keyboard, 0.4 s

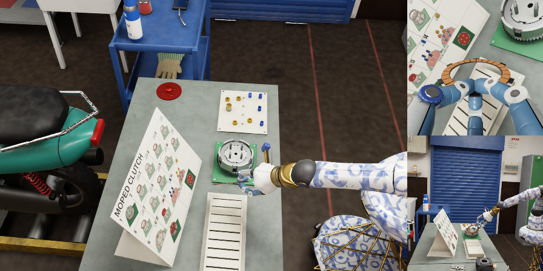R 108 1037 693, -59 71 39, 73 67 -12, 1, tips 0 -8 146, 6 3 146, -9 5 147. Base. Camera 1212, -1 76 65, 100 1 0

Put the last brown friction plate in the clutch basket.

> d13 r4 w47 i15 q5 j2 x1
